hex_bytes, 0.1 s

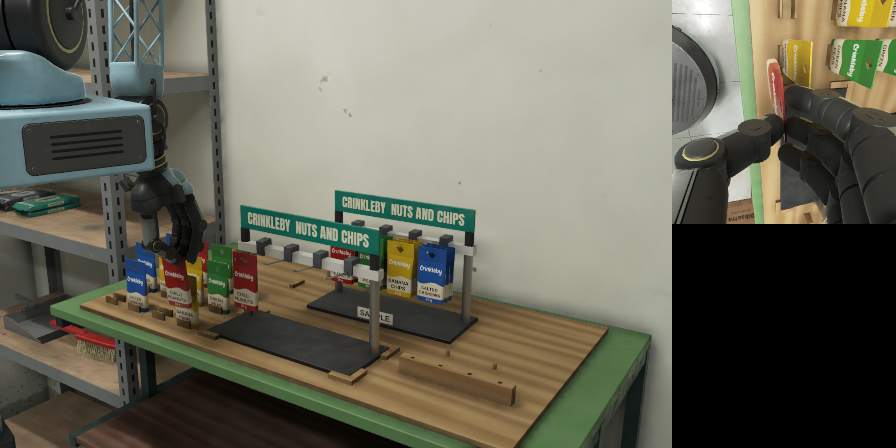R -311 420 1324, 16 97 21, 59 -26 77, 0, tips 0 -11 175, 30 8 177, 0 10 178, -30 5 177. Camera 614, 0 26 96, 100 0 0

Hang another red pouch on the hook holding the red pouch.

6E384680D7CE80680DFFF800800800800800800800800800800800800
